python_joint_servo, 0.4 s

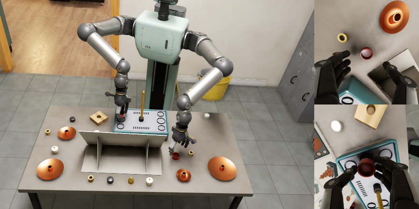R joints 105 19 -114 101 -69 10 -14, 507 -72 125, 0 0 -100, -100 -9 0, 41, tips 0 -30 145, 23 25 147, 0 28 147, -23 25 146. L joints 102 36 -125 80 -65 14 -71, 600 302 82, -1 0 -100, 91 -42 0, 79, tips 0 50 145, 23 -48 147, 0 -48 146, -23 -48 147. Torso joints 689. Base. Camera 1630 401 1245, -74 -17 -65, -30 95 9
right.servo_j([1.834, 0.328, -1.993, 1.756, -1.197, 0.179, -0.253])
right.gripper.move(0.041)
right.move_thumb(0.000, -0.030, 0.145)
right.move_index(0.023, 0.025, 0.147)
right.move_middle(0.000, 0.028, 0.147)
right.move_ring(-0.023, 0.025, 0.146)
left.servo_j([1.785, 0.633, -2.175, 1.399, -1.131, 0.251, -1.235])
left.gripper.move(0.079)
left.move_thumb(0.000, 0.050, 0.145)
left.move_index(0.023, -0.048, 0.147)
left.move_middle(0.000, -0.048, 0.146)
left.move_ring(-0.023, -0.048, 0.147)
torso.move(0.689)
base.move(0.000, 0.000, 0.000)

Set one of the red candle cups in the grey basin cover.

right.servo_j([1.796, 0.316, -2.003, 1.739, -1.176, 0.150, -0.254])
right.gripper.move(0.025)
right.move_thumb(0.000, -0.028, 0.145)
right.move_middle(0.000, 0.023, 0.146)
left.servo_j([1.785, 0.634, -2.174, 1.402, -1.130, 0.249, -1.233])
left.gripper.move(0.080)
